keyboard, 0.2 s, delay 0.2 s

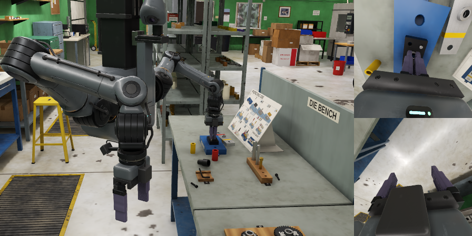R -98 469 774, 0 100 0, -42 0 -91, 94. L 218 668 1841, 0 100 0, 99 0 10, 9. Base. Camera 730, 1 29 96, 100 -3 0

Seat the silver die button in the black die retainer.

-
